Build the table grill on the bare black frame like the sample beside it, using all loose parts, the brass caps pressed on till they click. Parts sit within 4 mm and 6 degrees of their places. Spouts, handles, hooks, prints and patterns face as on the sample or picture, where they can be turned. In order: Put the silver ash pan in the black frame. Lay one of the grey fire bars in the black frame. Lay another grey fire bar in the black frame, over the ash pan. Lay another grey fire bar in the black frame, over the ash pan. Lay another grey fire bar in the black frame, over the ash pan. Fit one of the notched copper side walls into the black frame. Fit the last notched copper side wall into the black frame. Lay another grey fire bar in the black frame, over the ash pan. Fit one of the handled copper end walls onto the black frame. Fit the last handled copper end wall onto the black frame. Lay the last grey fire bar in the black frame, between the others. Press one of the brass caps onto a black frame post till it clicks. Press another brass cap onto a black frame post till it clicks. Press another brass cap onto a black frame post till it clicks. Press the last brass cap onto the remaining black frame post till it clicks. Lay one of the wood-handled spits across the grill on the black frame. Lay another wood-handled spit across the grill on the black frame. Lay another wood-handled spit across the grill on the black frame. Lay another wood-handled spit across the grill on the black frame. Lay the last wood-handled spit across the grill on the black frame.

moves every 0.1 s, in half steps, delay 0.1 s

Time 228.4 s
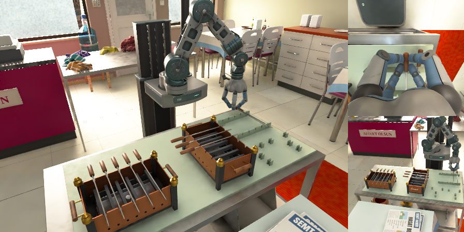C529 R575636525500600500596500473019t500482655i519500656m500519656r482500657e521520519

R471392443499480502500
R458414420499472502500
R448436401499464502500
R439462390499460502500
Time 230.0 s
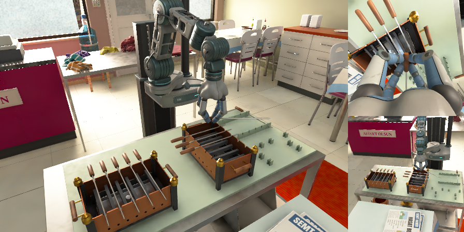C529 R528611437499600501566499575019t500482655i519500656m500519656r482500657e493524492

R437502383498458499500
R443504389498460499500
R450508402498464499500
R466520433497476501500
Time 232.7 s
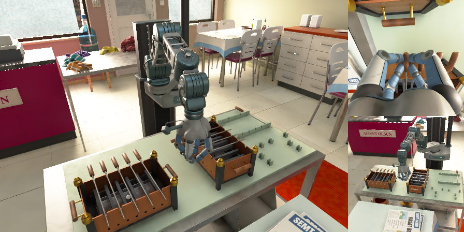C529 R512628405500600500534500594022t500480656i521500657m500521657r481500657e492540471

Ri503500499r497500499
hold
hold
Rt500499500i501500500m500501500r497500500
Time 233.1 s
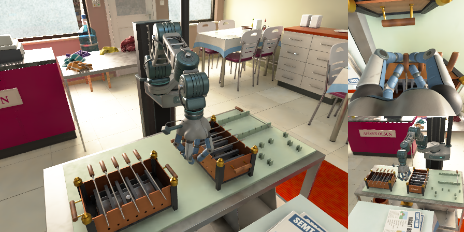C529 R512628405500600500534500594029t500477656i524500656m500524657r477500656e492540471

R499492502t500498501i502500501m500502501r496500501
R501474503t500497501i502500501
R506448513500504500500i502500501m500502501
R518422527500510500500
R533420556500518500500t500498500i502500500m500502500r499500500
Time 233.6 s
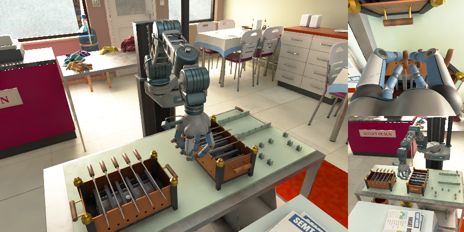C529 R513620407500600500536500593033t500474657i526500657m500526657r474500657e492535475

R549442583500528500500
R560468601502534501500i501500500r499500500
R563488609502538501500e503464569
R565498612502540501500e502472566
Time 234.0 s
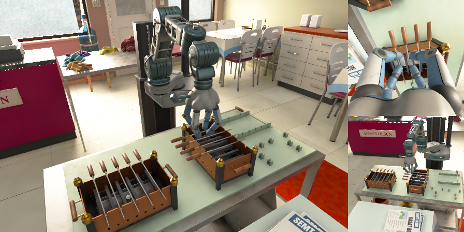C529 R526609428500600499558501582036t500472657i527500657m500528657r473500657e493525490

R563500611502540501500
R565502612502538501500
R567502612503538499500
R565500612503538499500
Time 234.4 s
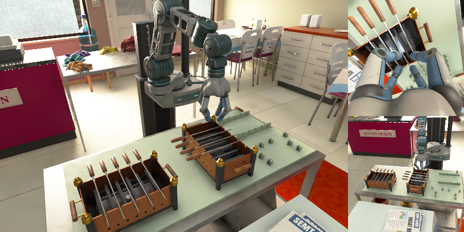C529 R537609449500600499577501564037t500472657i527500657m500528657r473500657e493519503

R565500612503538499500
R567502612502538501500
R567502612502538501500
R565500612502538501500
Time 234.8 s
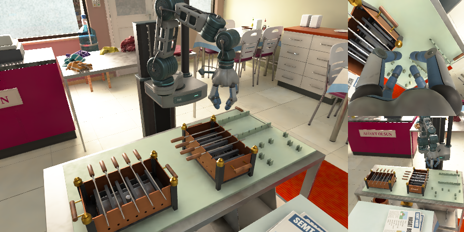C529 R551609473500600499592501540037t500472657i527500657m500528657r473500657e496517511

R565500612503538499500
R565500612503538499500
R565502612502538501500
R565502612500540500500
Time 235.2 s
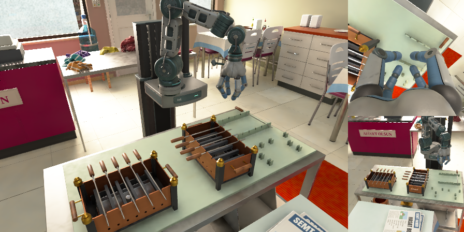C529 R565609497500600499599500512037t500472657i527500657m500528657r473500657e502517515

R565506612501540498500
R562522607503536499500
R557544596503534499500
R546568580501528498500
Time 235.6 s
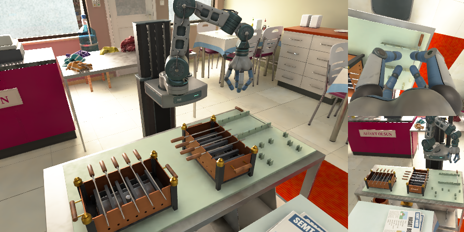C529 R578613521500600499599500484037t500472657i527500657m500528657r473500657e515517519

R530588553501520498500e572522517
R515586529503510499500
R506566508503504499500
R504540501
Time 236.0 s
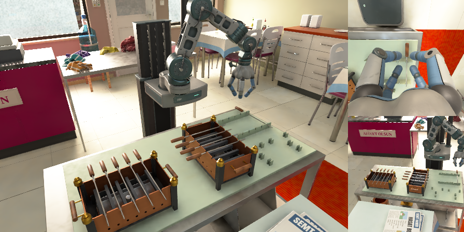C529 R584630531499600500596500472037t500472657i527500657m500528657r473500657e529521522

R501520498
hold
hold
R500500500
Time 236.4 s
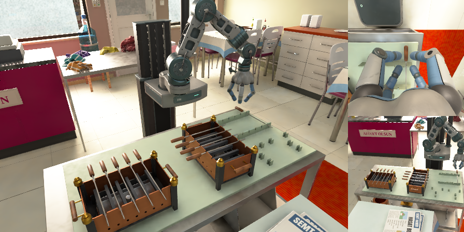C529 R584634531500600500596500472037t500472657i527500657m500528657r473500657e530522522

hold
hold
R500514500
R500532500
R500550500
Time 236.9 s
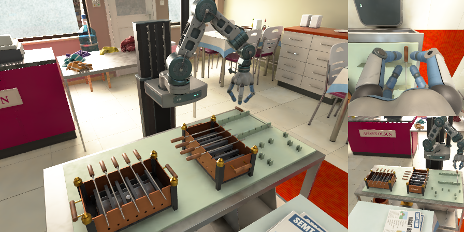C529 R584637531500600500596500472037t500472657i527500657m500528657r473500657e532523523

R500560500500502500500
R500552500
R500534500
R498516499
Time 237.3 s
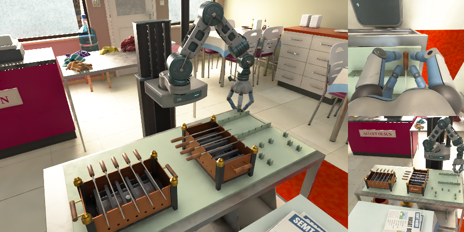C529 R585647531500600500596500471037t500472657i527500657m500528657r473500657e539527524

hold
hold
Rt500504500i496500500m500495500r505500500
hold
Rt500504500i496500500m500495500r505500500
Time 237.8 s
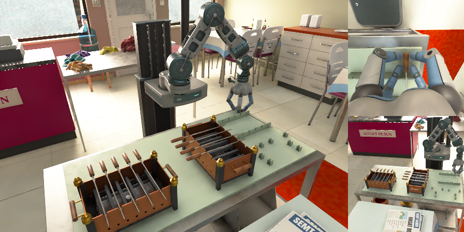C529 R584648531500600500596500471031t500475657i525500657m500525657r476500657e539527524

Rt500504500i496500500m500495500r505500500
Rt500504500i496500500m500495500r505500500
Rt500504500i495500500m500500499r501500500
Rt500502499i496500498m500495498r505500498
Rt500508496i486500493m500484492r516500492
Rt500514492i477500487m500475487r525500486
Rt500516491i475500485m500474485r526500484
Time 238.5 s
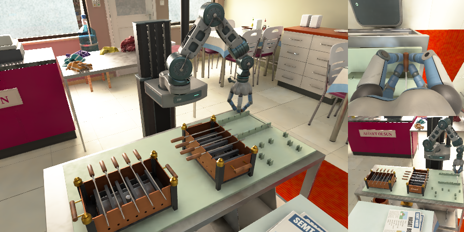C529 R584648531500600500596500471020t500480656i519500656m500519657r481500657e539527524

Ri476500486
Rr525500485
Rt500514493
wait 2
R500482500
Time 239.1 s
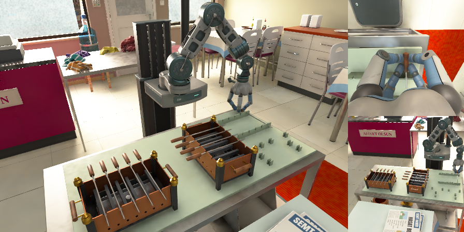C529 R584648531500600500596500471019t500481656i519500656m500519657r482500657e539527524

R499460497500498500500
R495428490500496500500
R489404477500494500500
R479396457500486500500
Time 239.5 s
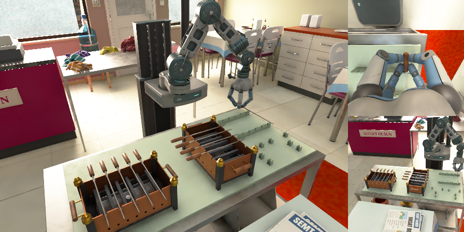C529 R584637530500600500596500473019t500481656i519500656m500519657r482500657e529522521

R467402436500478500500
R456424415499472502500
R448448399499468502500
R445472392499464502500
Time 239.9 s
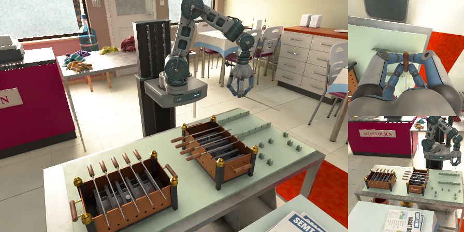C529 R576618515500600500600500490019t500481656i519500656m500519657r482500657e511517516

R442488387499464502500
R441496384498464499500
R441498384498462499500
R440500386497462501500
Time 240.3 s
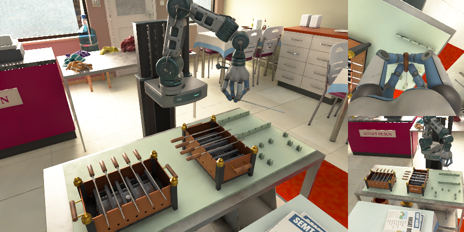C529 R564616490501600500599499517019t500481656i519500656m500519657r482500657e502517511

R442500387497462501500
R442500387500462500500
R442500387500462500500
R443500385498462499500
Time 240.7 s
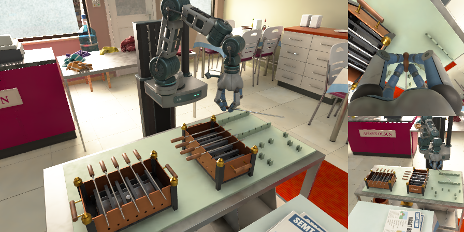C529 R551616465500600501590499544019t500481656i519500656m500519657r482500657e500519504

R445500385498462499500
R442500387497464501500
R442500387497464501500e489530445
R444498387498462499500
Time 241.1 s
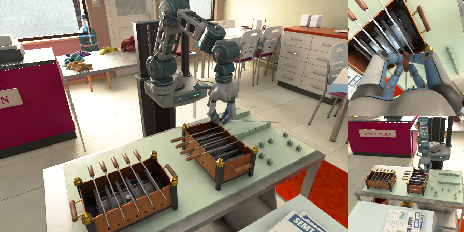C529 R539616441500600501574500567019t500481656i519500656m500519657r482500657e498524492

R442500387498462499500
R445500385498462499500
R447500386498462499500
R448500393496464499500
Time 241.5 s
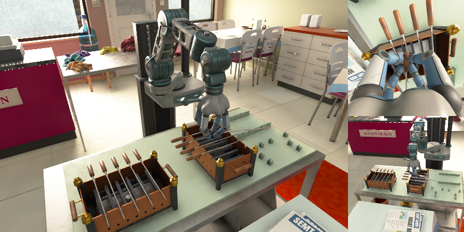C529 R526615416500600501553499585019t500481656i519500656m500519657r482500657e497534477

R453502405498470499500
R467504431498478499500
R482506455497484501500
R493506478
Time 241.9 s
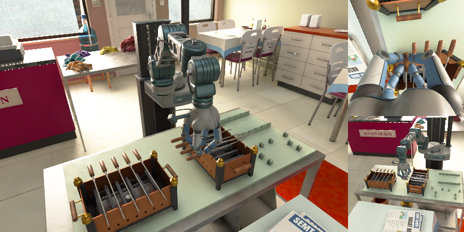C529 R517616398500600501535499594019t500481656i519500656m500519657r482500657e497543466

hold
R502502501
hold
hold
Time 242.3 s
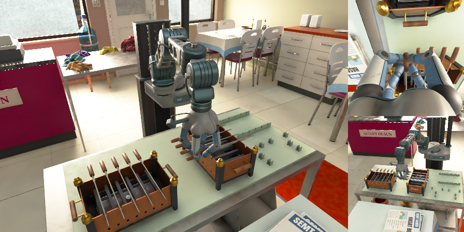C529 R516617397500600500533500594019t500481656i519500656m500519657r482500657e497544466

hold
R500516500
R502534501501502498500
R502542501t500513494i477501486m499475485r525501485
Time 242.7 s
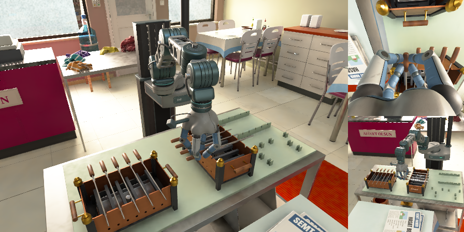C529 R516619397500600500533500594019t500481656i519500656m500519657r482500657e497545465

R500540500
R500530500
R500522500i477501486m499475485r525501485
R498512499i477501486m499475485r525501485
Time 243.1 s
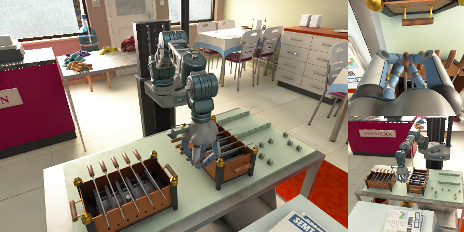C529 R517627397500600500534500594019t500481656i519500656m500519657r482500657e497546464

R498504499i477501486m499475485r525501485
R500500500i477501486m499475485r525501485
Ri477501486m499475485r525501485
Rt500510495i482501490m499481489r519501489
Rt500503498i494500497m500493497r507500497
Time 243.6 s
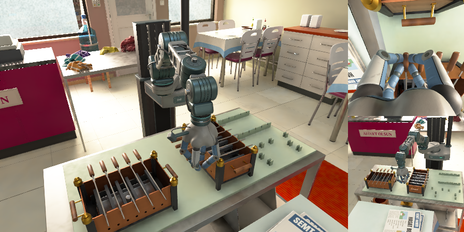C529 R517628397500600500534500594021t500480656i520500656m500520657r481500657e497547464

Rt500499500i501500500m500501500r499500500
Rt500497500i503500500m500503500r497500500
Rt500496500i504500500m500504500r496500500
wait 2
Ri501500500m500502500r498500500
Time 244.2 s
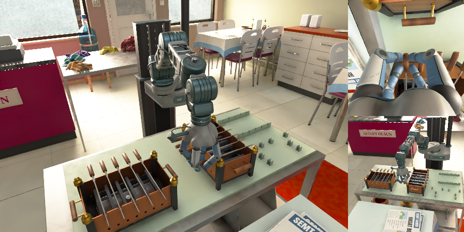C529 R517628397500600500534500594030t500476656i524500656m500524657r476500657e497547464

R500498500t500499501i502500500m500502500r497500500
R500484500t500498501
R499466502i502500501m500502500
R502436505
R508412513
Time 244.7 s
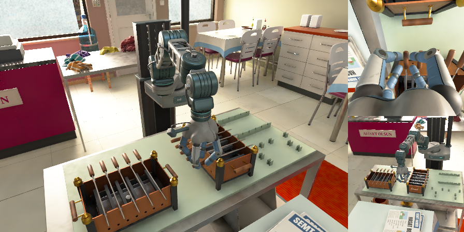C529 R517621397500600500534500594034t500474657i526500657m500526657r474500657e497544466

R520402533i501500500
R532408549t500499500
R535424559
R533444556
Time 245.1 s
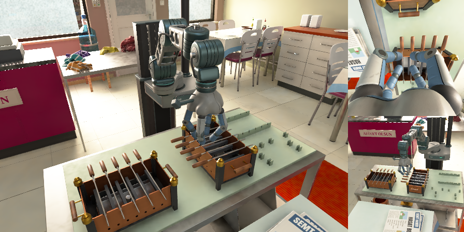C529 R522601406500600499534500594035t500473657i527500657m500527657r474500657e498534474

R523466542
R515480524
R507492511
hold
